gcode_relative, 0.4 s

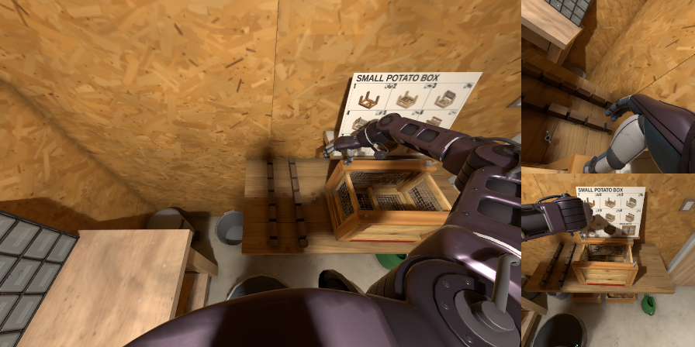R 489 -389 241, 0 0 -100, 56 83 0, 70, tips 13 -4 104, 20 78 105, 5 78 105, -8 34 56, -17 33 50. Base. Head -11 54. Camera 121 -19 754, 57 -11 -81, -20 -98 0

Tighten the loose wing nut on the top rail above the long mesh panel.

G91 G1 X12.2 Y-4.3 Z0.7 A0.0 B0.0 C0.0 S59.4
M100 (thumb) -1.7 3.0 0.2
